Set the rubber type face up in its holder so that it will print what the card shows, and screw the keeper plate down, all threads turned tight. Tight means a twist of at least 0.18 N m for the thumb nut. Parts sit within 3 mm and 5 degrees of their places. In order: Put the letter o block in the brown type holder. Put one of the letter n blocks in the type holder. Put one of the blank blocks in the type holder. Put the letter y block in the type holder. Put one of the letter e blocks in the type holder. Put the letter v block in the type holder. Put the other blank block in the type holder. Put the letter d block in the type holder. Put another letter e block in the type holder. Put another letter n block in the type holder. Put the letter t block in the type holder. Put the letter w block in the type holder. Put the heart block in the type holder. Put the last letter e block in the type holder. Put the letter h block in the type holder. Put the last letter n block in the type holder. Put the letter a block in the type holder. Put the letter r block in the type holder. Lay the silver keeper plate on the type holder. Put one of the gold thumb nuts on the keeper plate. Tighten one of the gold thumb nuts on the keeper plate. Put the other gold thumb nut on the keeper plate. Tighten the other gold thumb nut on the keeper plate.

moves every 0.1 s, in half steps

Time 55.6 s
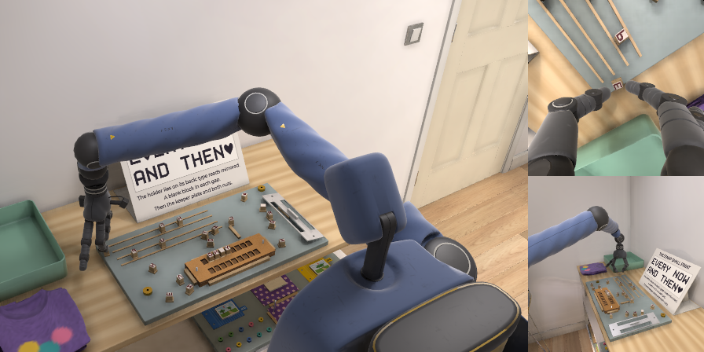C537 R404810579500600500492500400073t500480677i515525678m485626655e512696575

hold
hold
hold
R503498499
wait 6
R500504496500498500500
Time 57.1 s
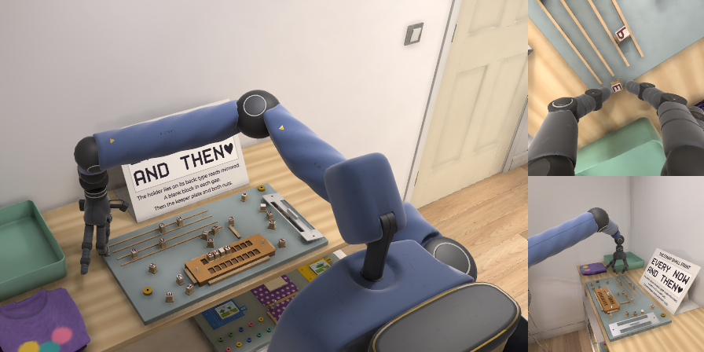C537 R403814579500600500494500400073t500480677i515525678m485626655e511698576

R503510495
hold
hold
hold
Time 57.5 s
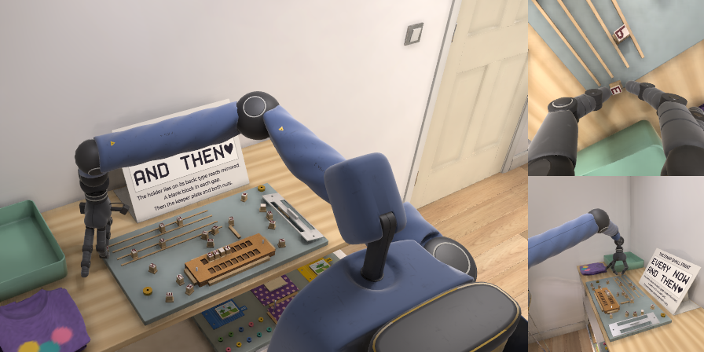C537 R404816578500600500494500400073t500480677i515525678m485626655e511699576

Rt500504500i500492500
hold
Ri500491500
hold
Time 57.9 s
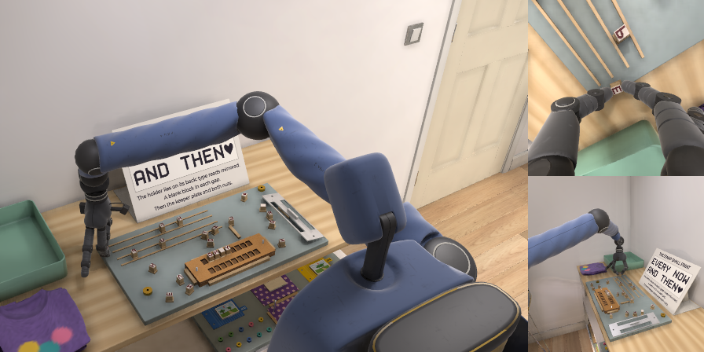C537 R404816578500600500494500400066t500483677i515517679m485626655e511699576

Rt500502500i500495500
Rt500503500i500493499
Rt500504499i500492498
Rt500505499i500491497
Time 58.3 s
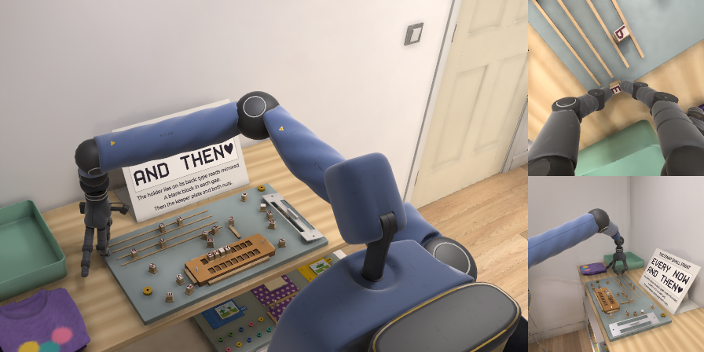C537 R404816578500600500494500400065t500483677i515515679m485626655e511699576

Rt500506498i500491496
Rt500506497i500492496
hold
hold
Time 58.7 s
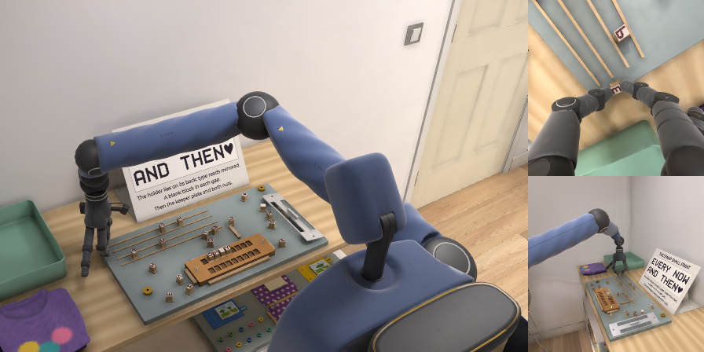C537 R404816578500600500494500400064t500484677i515515678m485626655e511699576

R501462498
R504430497
R516430500
R536456501
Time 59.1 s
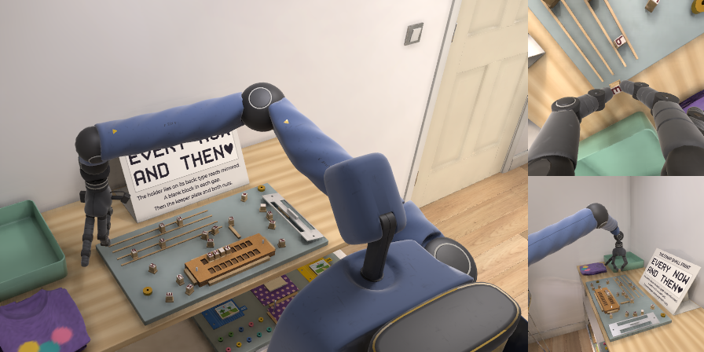C537 R405806578499600500494500400064t500484676i515516678m485626655e514693576

R563480505498498499500e550472537
R587490507498496499500e569472554
R601496508500494500500
R604496507
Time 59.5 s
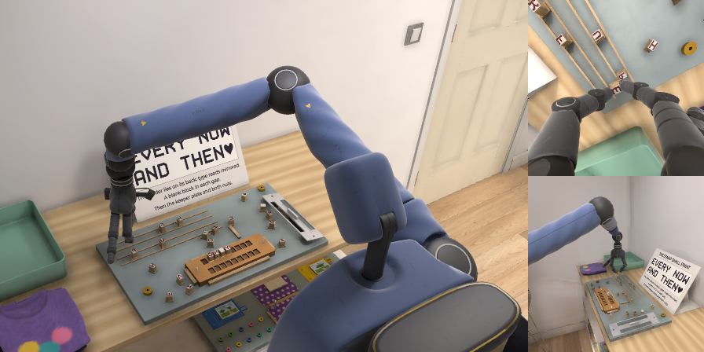C537 R424803580499600500497500400064t500484676i515516678m485626655e528686587

R604498507499496497500
R602498506497496496500
R600500505499496497500e579488543
R600500505498496499500e581486540
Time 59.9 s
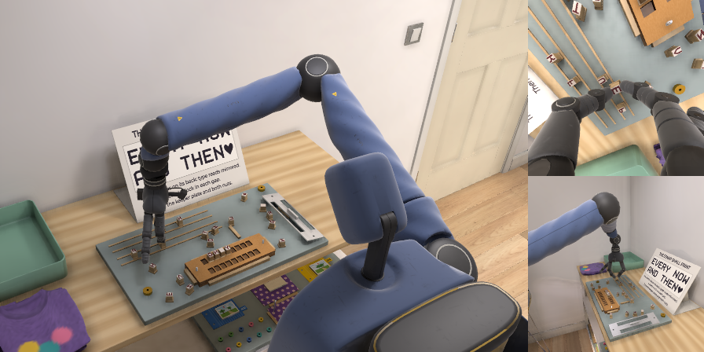C537 R446803582499600500500500400064t500484676i515516678m485626655e547682598

R600498505498496499500
R599496507499496497500
R599498507497496496500
R599498507497496496500
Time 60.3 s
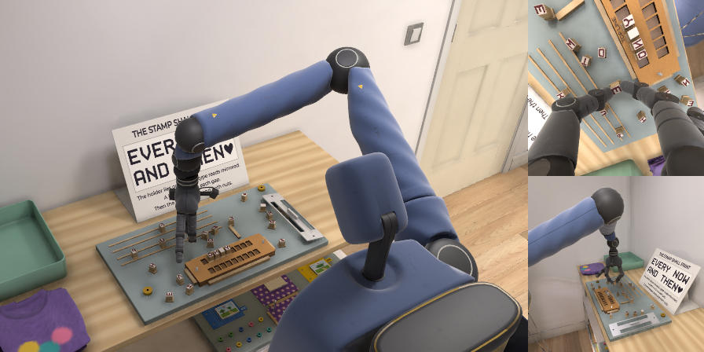C537 R467803583500600499503499400064t500484676i515516678m485626655e566680606

R600498505499496497500e586494527
R600498505499496497500e588492523
R600498505498496499500e589496521
R595498506498496499500e588500519
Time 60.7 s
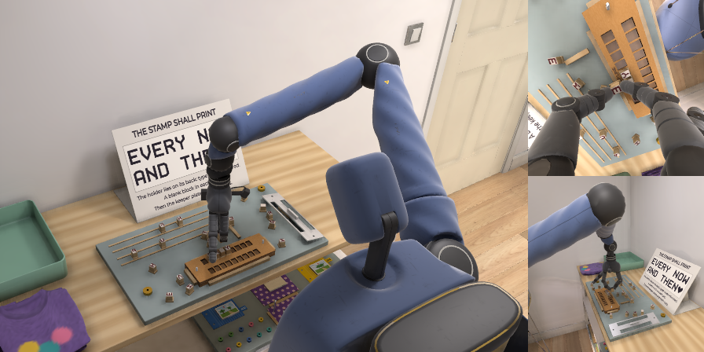C537 R489803585500600499506499400064t500484676i515516678m485626655e586678611

R579500505
R558506502499498497500
R530524500
R508540498
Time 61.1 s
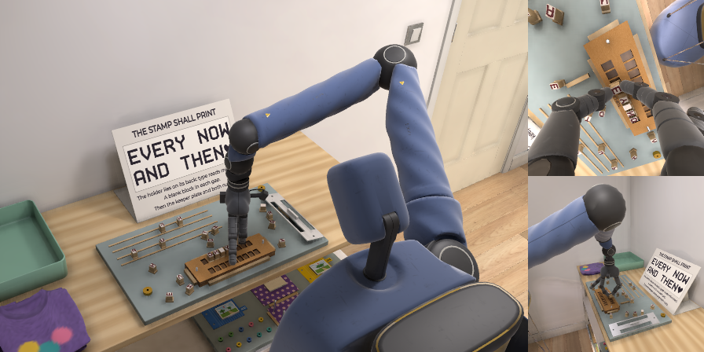C537 R499806586500600499507499400064t500484676i515516678m485626655e597680613

R499530497
hold
hold
hold
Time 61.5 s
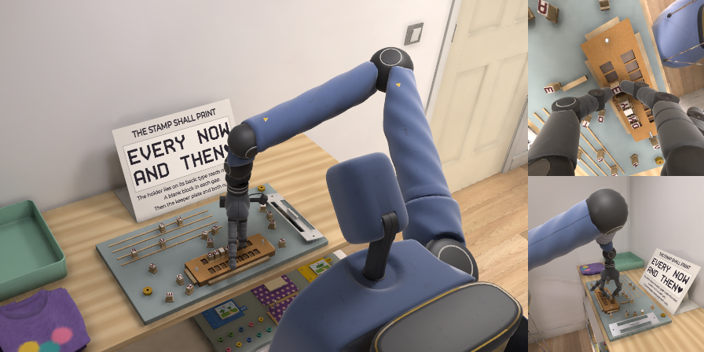C537 R500810586501600498507498400064t500484676i515516678m485626655e596682614

hold
hold
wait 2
R497498496
hold
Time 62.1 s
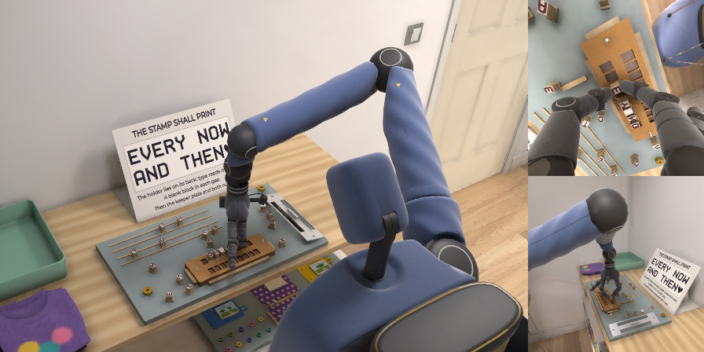C537 R499810586501600498507498400064t500484676i515516678m485626655e596682614

R497498496
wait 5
R499500497
R500502500501502498500
R500502500
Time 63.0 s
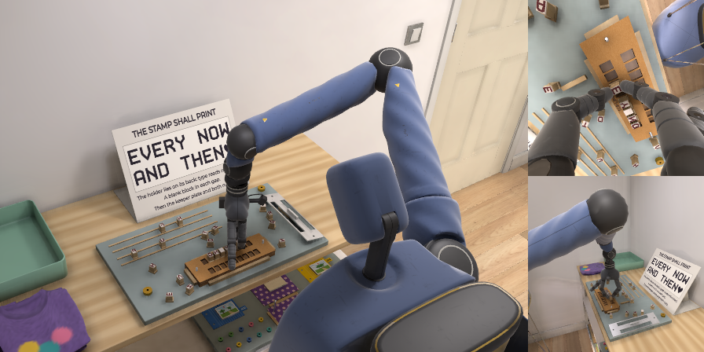C537 R499810585501600498507498400064t500484676i515516678m485626655e595683614

R499502497
R499502497
R499504497
R499504497
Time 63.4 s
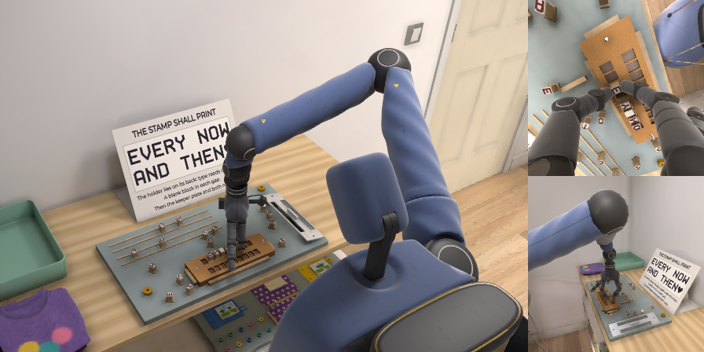C537 R499811586501600499506499400064t500484676i515516678m485626655e595683615

R499506497
Re501504503
hold
hold
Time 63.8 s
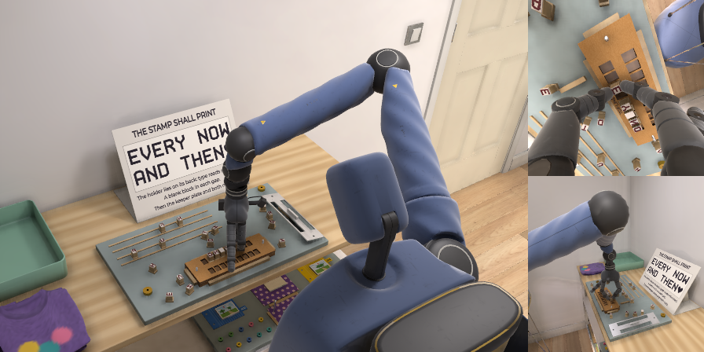C537 R499812586501600499506499400064t500484676i515516678m485626655e594683615

hold
hold
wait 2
Rt500493500i500507499
Rt500489500
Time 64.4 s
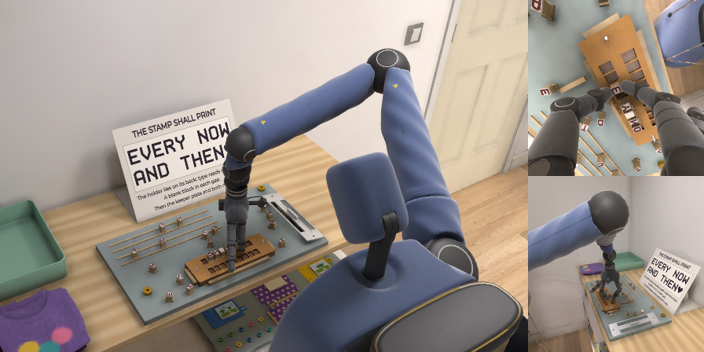C537 R499812586501600499506499400069t500481676i515518678m485626655e594683615

Rt500490499i500507499
Rt500497500i500507500
Rt500504500i500504501
Rt500505501i500501501
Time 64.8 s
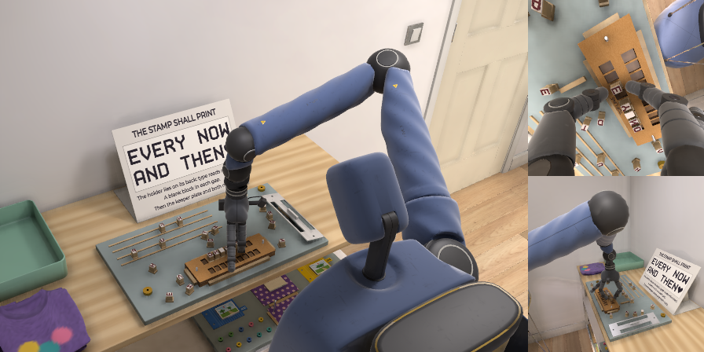C537 R499812586501600499506499400076t500477676i515525678m485626655e594683615

Rt500504501
Rt500502500
hold
Rt500501500
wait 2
R499478497
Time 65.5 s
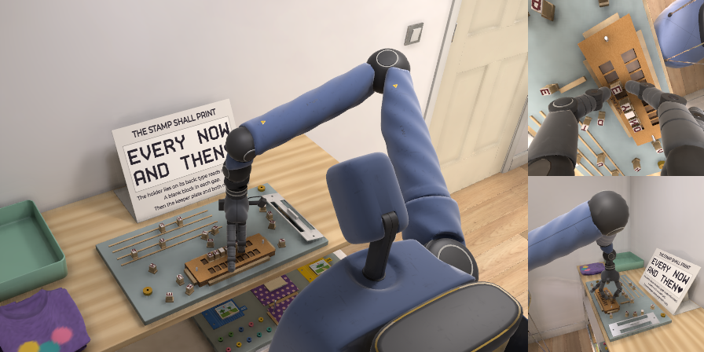C537 R499812586501600499506499400073t500480677i515524678m485626655e594683615

R497462496500496500500
R491462491500480500500e500476488
R485476482498460499500e483478486
R472488476498436499500e467482486
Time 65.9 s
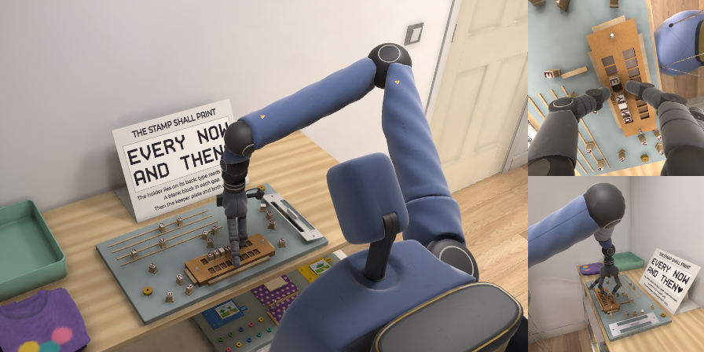C537 R497806584502600498527498404073t500480677i515524678m485626655e593678612

R465494472500418500500e457480483
R465498469500412500500e453480481
R466498466500412500500e454482479
R466498466500412500500e454482479
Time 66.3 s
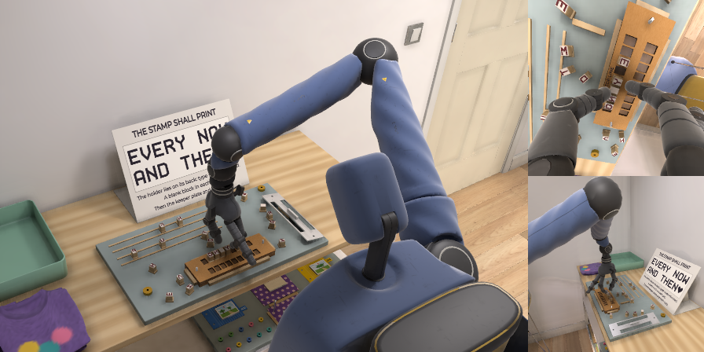C537 R490806577503600500580498440073t500480677i515524678m485626655e583674608

R467496468499412502500e458480477
R465496469497412501500e458480477
R465498467498412499500e456484476
R466498467499412502500e459484475
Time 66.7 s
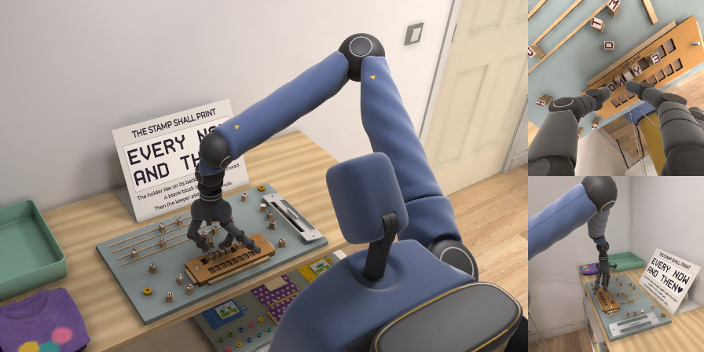C537 R482806571503600501600497501073t500480677i515524678m485626655e573669602

R465498469499410502500e462482474
R465496469499410502500e463482473
R466498467497412501500e463484473
R466498467497412501500e464482471
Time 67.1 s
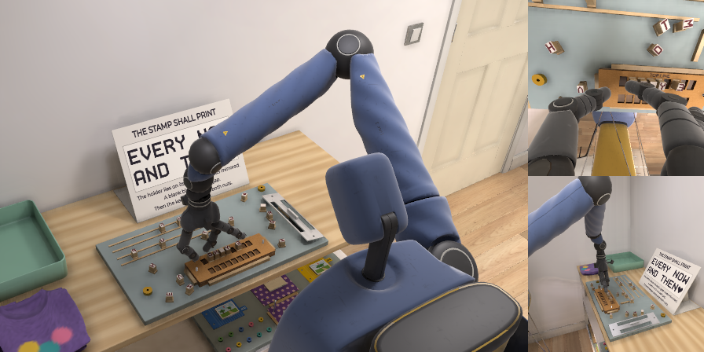C537 R476806566502600501583498556073t500480677i515524678m485626655e564664595

R467496468499412502500
R467496468499412502500
R466498467497412501500
R465498469497412501500e464482466
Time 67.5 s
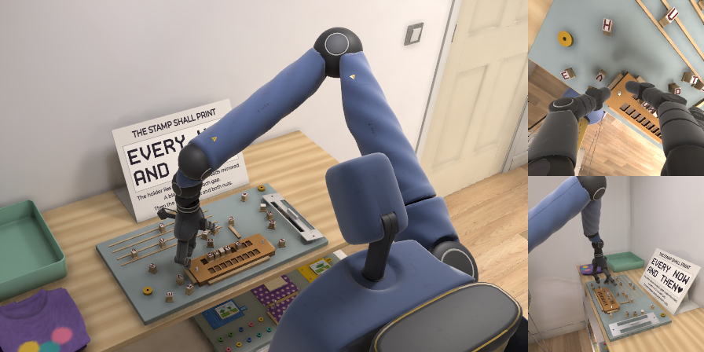C537 R469806559501600501532499595073t500480677i515524678m485626655e556660588

R466498470499414502500
R472506473499428502500
R480518478497446501500
R490520490499470502500
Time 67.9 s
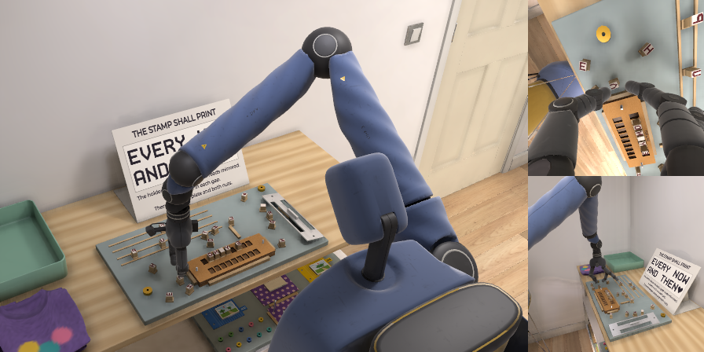C537 R462808554501600500479500598073t500480677i515524678m485626655e549657582

R496518495
R499510497
hold
hold
hold
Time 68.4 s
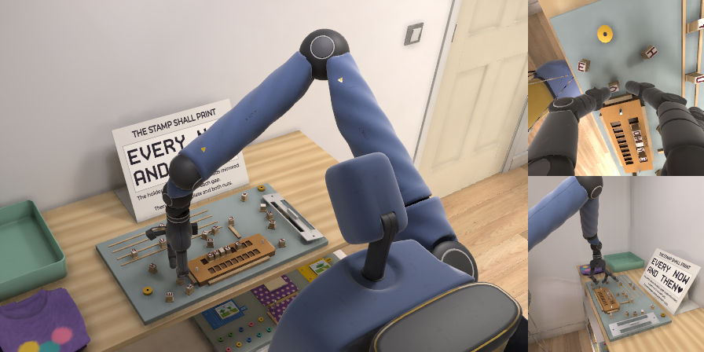C537 R462810554500600500475500597073t500480677i515524678m485626655e548659582

hold
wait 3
R508502493500506500500
R515506490500510500500
R511510492
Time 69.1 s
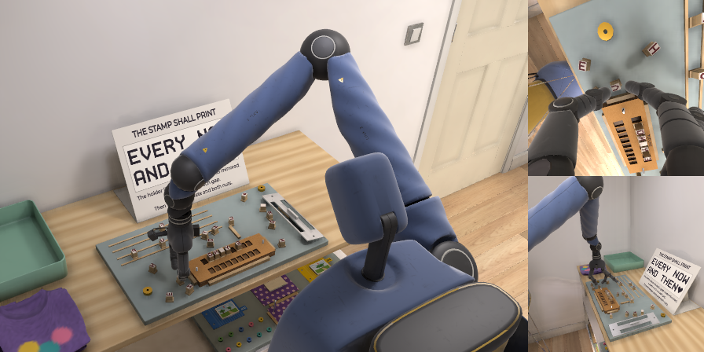C537 R463811553500600500477500597073t500480677i515524678m485626655e548659583

R505512496
R499514497
R499516497
R498514499
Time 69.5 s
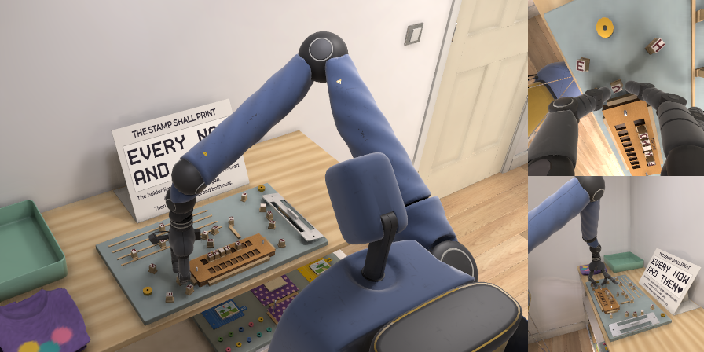C537 R464815553500600500479500598073t500480677i515524678m485626655e547662584

R498508499
R498502499
hold
hold
Rt500504500i500492500
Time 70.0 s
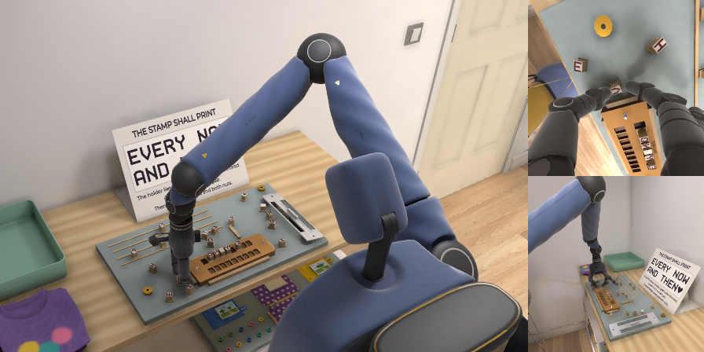C537 R464816553500600500479500598072t500480677i515524678m485626655e546662585

hold
Ri500492500
hold
Ri500494500
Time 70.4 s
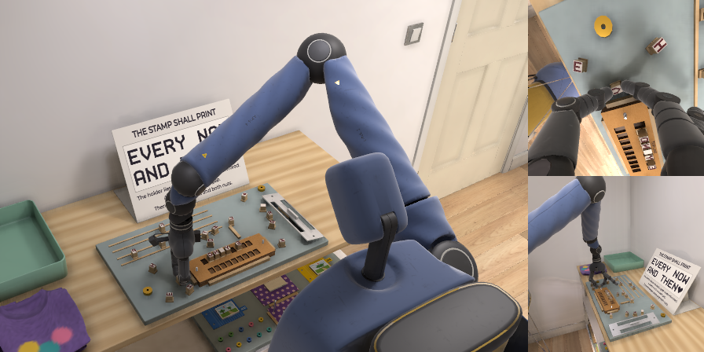C537 R464816553500600500479500598066t500483677i515517679m485626655e546662585

Rt500502499i500492499
Rt500503499i500491498
Rt500505498i500490496
Rt500506498
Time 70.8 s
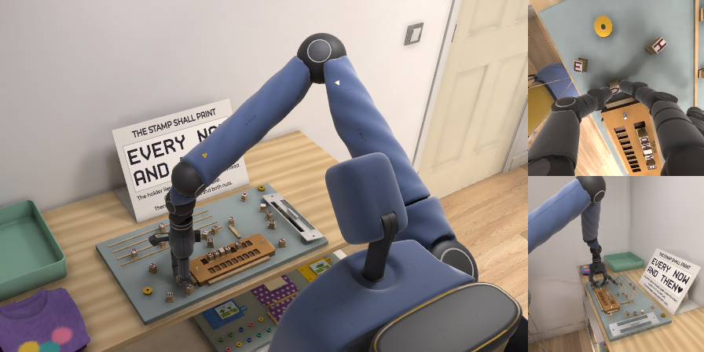C537 R464816553500600500479500598065t500482677i515514679m485626655e547662585

Rt500508497i500493496
hold
hold
R499464497e512478491
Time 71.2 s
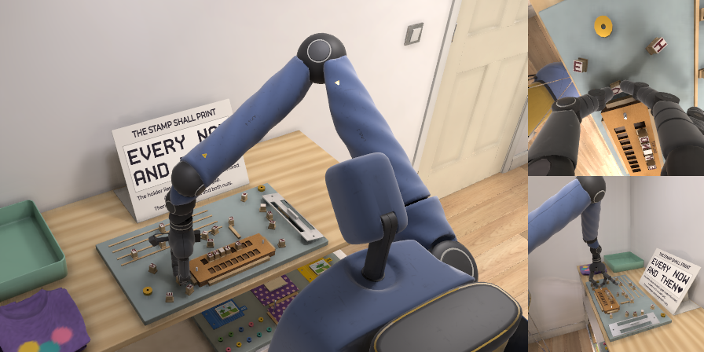C537 R464816553500600500479500598064t500484676i515516678m485626655e546662585

R501432498500504500500e527460485
R509432505500520500500
R517456514498540499500
R526478523498564499500
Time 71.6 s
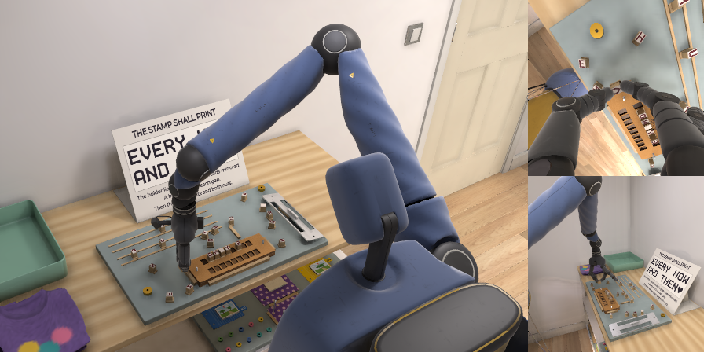C537 R466804555499600499500501600064t500484676i515516678m485626655e554656584

R532492529501580498500
R534498530501586498500e537522536
R535498528499586497500e540522536
R536498529499586497500e542524537
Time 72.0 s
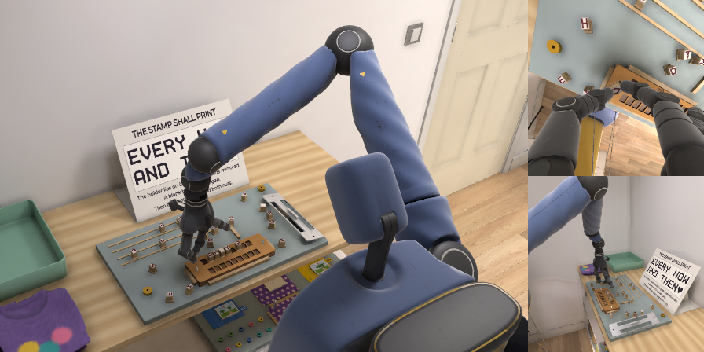C537 R474803562500600499559501581064t500484676i515516678m485626655e563660592

R536498529501586498500e542524537
R536498529501588498500e542524535
R535500528501588498500
R534500530501586498500
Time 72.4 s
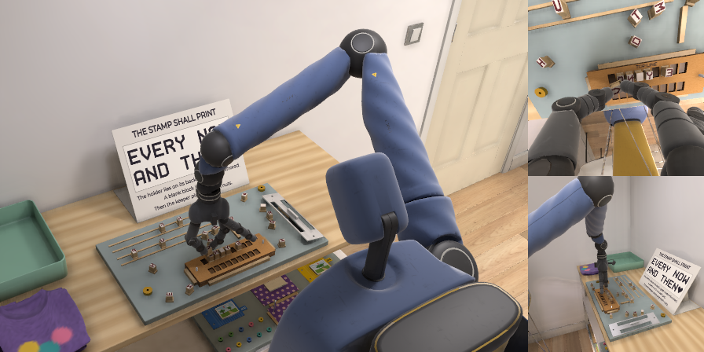C537 R482804569500600499596500528064t500484676i515516678m485626655e573665599

R535498531501586498500e543524530
R536498529501588498500e543522526
R536498529502588496500e543522526
R535498528501586498500e544524524
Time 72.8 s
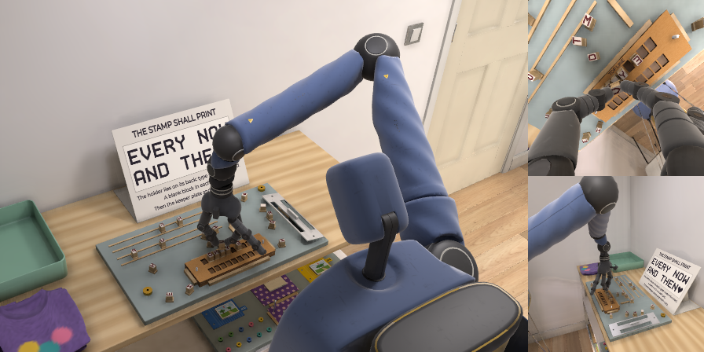C537 R490803576500600499593499465064t500484676i515516678m485626655e583669605

R535496531501588498500e545522522
R535498531501588498500e545524522
R535498531500586496500e543524521
R535498528499586497500e544524520
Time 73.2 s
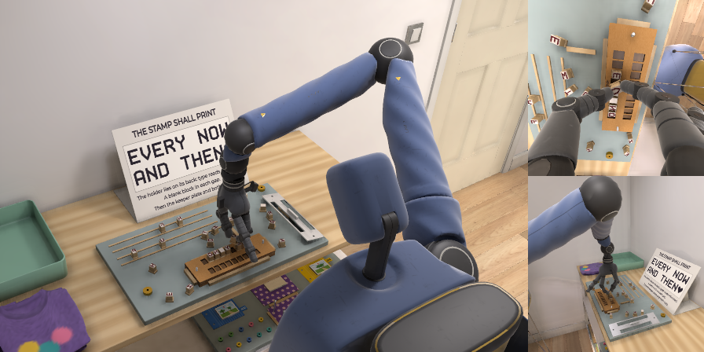C537 R497803583501600498553498415064t500484676i515516678m485626655e593674610

R533498527501584498500e542524519
R529500523502570496500e534522517
R523506517502552496500e523520513
R511524509501528498500e507524513
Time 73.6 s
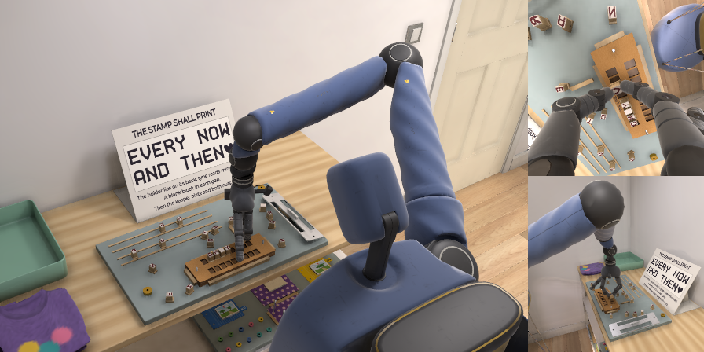C537 R503805588501600498509498400064t500484676i515516678m485626655e601678613

R503538499501510498500e494530515
R499530497e494520511
R499510497e500508504
Re504502502
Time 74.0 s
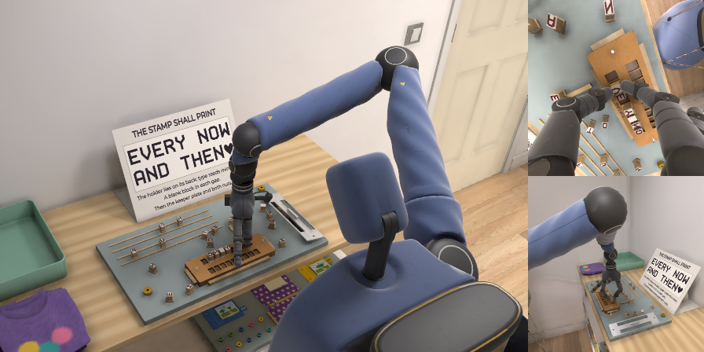C537 R503810588501600498507498400064t500484676i515516678m485626655e599681614

hold
hold
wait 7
R498500499
R498502499502500501500
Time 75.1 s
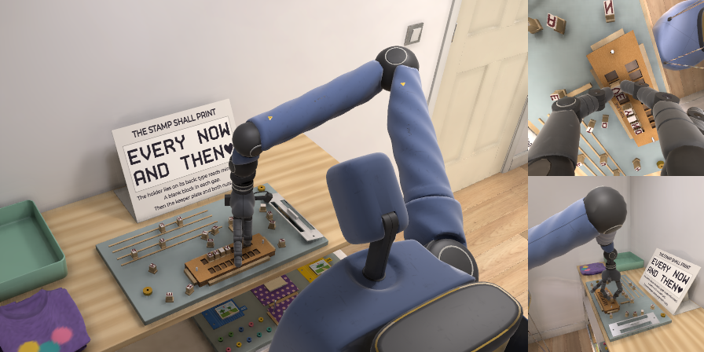C537 R503810588501600498507498400064t500484676i515516678m485626655e599681614

R498502499
R501502498
R501502498
R499504497
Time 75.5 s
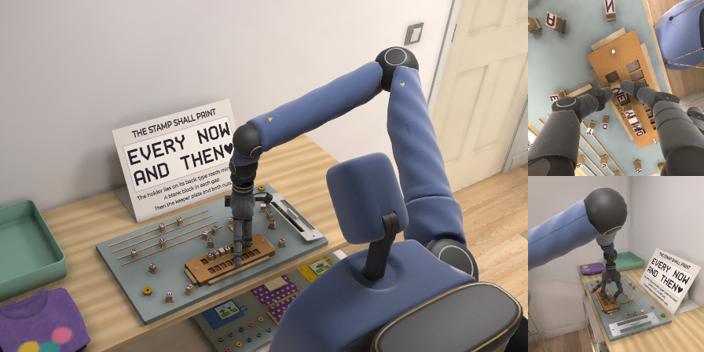C537 R503811589501600499507499400064t500484676i515516678m485626655e599682615

R499504497
R499506497
hold
hold
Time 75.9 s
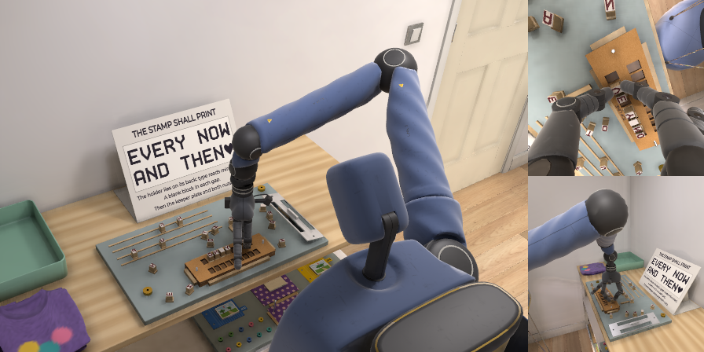C537 R503813589501600499507499400064t500484676i515516678m485626655e599683615

hold
hold
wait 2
Rt500493500i500507499
Rt500489500
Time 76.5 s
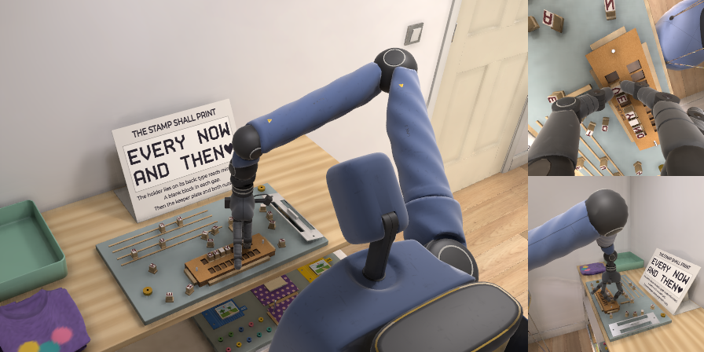C537 R503812589501600499507499400066t500483676i515517678m485626655e599683615

Rt500490499i500507499
Rt500497500i500507500
Rt500503500i500503501
Rt500505501
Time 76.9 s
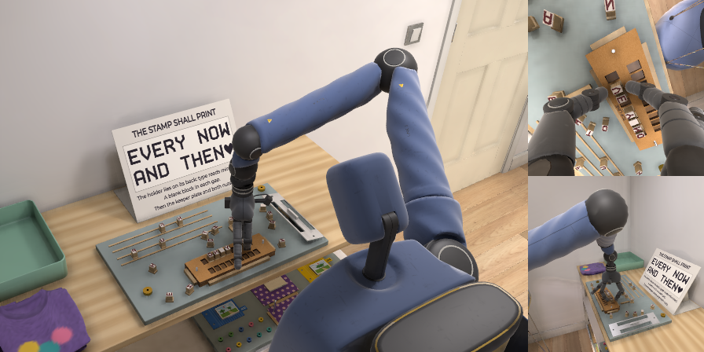C537 R503812589501600499507499400077t500476676i515525677m485626655e599683615

hold
Ri500499500
Rt500501500
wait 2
R499478497
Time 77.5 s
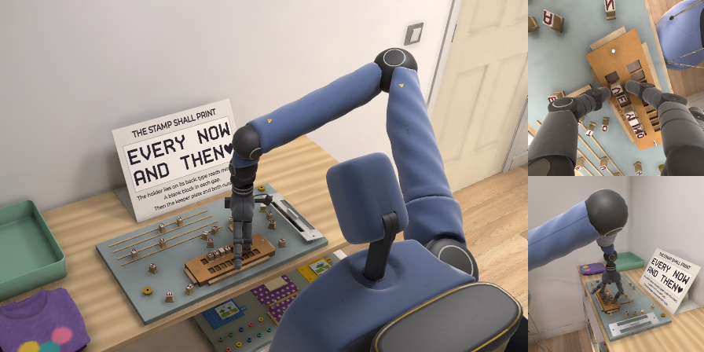C537 R503812589501600499507499400073t500479677i515525678m485626655e599683615

R500462500
R506462515500506500500
R511478534500514500500e530494500
R520490559500522500500e539500503
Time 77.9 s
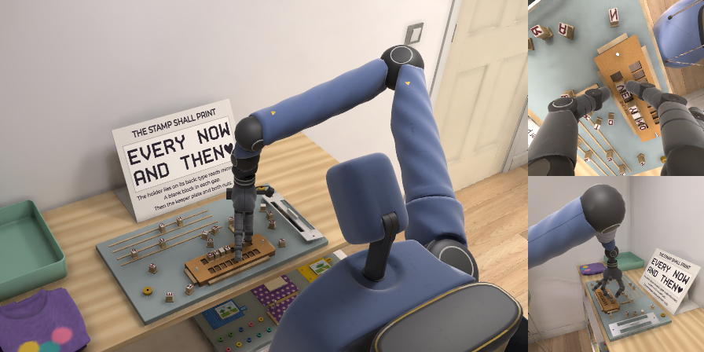C537 R505806592501600499503499400073t500480677i515525678m485626655e603680614

R526496578500526500500
R530498587500530500500
R529498589503532499500
R528498586503530499500
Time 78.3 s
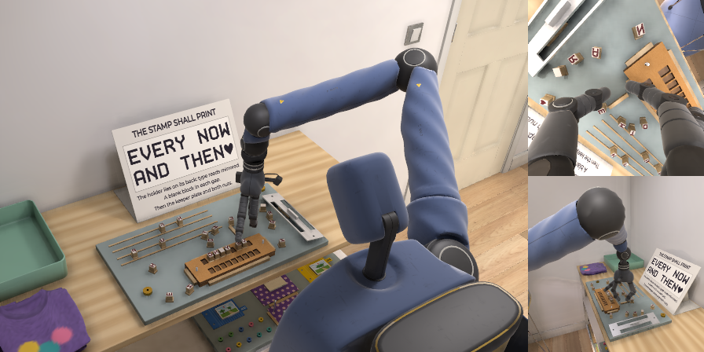C537 R510806608500600498484498401073t500480677i515525678m485626655e613683616

R528498586503530499500e533514507
R530498587503530499500e529512505
R527498583503530499500e525514505
R522508564503524499500e517518507
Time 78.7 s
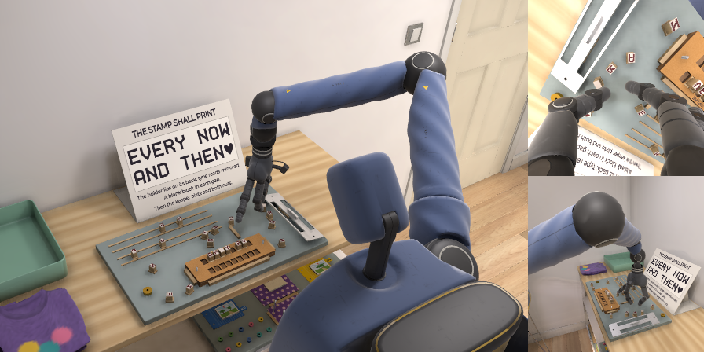C537 R516806627500600499463499407073t500480677i515525678m485626655e619685616

R515516543503516499500
R506518519
R501516503
hold
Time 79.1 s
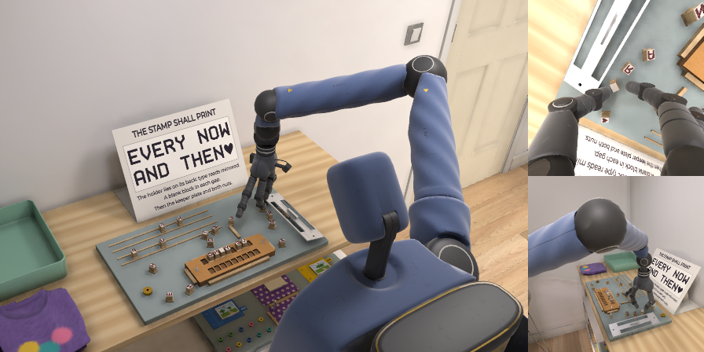C537 R519810636500600499454499411073t500480677i515525678m485626655e620688618

R499500497502500501500
hold
hold
hold
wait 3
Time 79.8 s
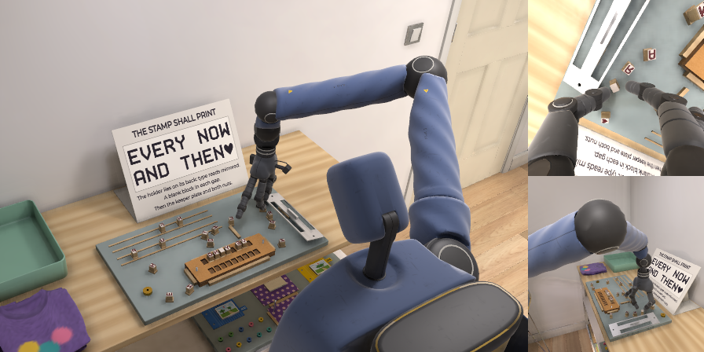C537 R519811636500600500454500411073t500480677i515525678m485626655e620689618

R497502501500502500500
R495508504500504500500
R496516503
R498518499
